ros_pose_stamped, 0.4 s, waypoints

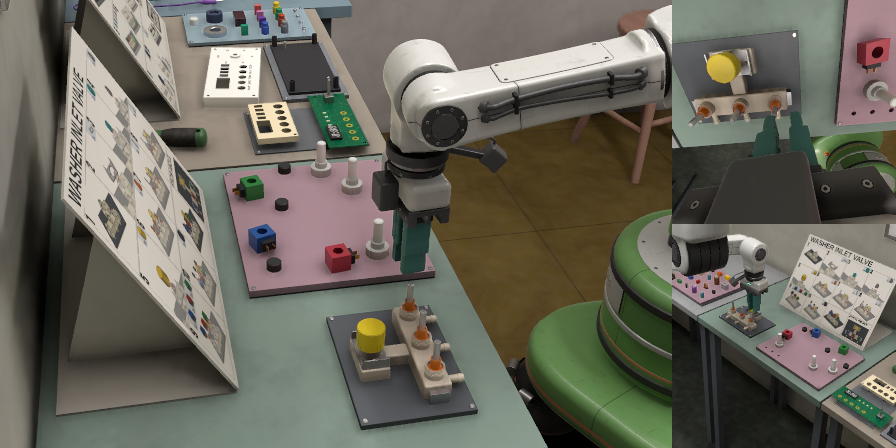R 821 78 96, 0 0 -100, -33 -94 0, 16. Base. Camera 1449 757 744, -51 -66 -55, -80 60 2
pose: {position: {x: 0.8206, y: 0.0783, z: 0.0958}, orientation: {x: 0.985, y: -0.170, z: 0.002, w: 0.002}}
gripper: {position: 0.0162}
base: {forward: 0.0000, left: 0.0000, turn_left: 0.000}

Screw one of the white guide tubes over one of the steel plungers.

pose: {position: {x: 0.7851, y: 0.0016, z: 0.1000}, orientation: {x: 0.994, y: 0.108, z: 0.000, w: 0.000}}
gripper: {position: 0.0432}
base: {forward: 0.0002, left: 0.0000, turn_left: 0.000}
